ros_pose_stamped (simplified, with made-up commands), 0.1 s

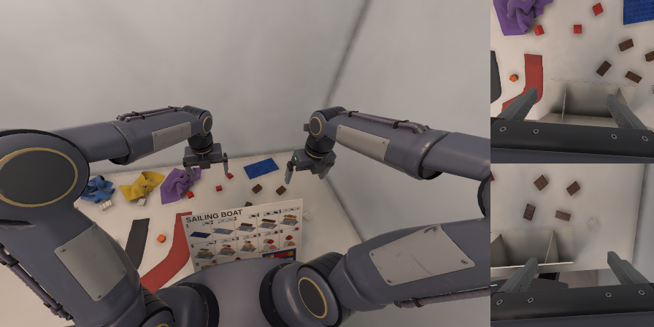R 356 -268 337, 0 0 -100, 0 -100 0, 110. L 443 51 319, 0 0 -100, 0 -100 0, 110. Base. Head -10 50. Camera 49 -14 818, 64 -11 -76, -17 -99 0
right_pose: {position: {x: 0.3564, y: -0.2680, z: 0.3375}, orientation: {x: -1.000, y: 0.000, z: 0.001, w: 0.001}}
right_gripper: {position: 0.1100}
left_pose: {position: {x: 0.4429, y: 0.0512, z: 0.3191}, orientation: {x: -1.000, y: 0.000, z: 0.001, w: 0.001}}
left_gripper: {position: 0.1100}
base: {forward: 0.0000, left: 0.0000, turn_left: 0.000}
head: {pan: -0.167, tilt: 0.865}

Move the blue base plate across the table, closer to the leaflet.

right_pose: {position: {x: 0.3733, y: -0.2653, z: 0.3247}, orientation: {x: -0.999, y: 0.035, z: 0.001, w: 0.001}}
left_pose: {position: {x: 0.4506, y: 0.0655, z: 0.3144}, orientation: {x: -1.000, y: 0.009, z: 0.002, w: 0.001}}
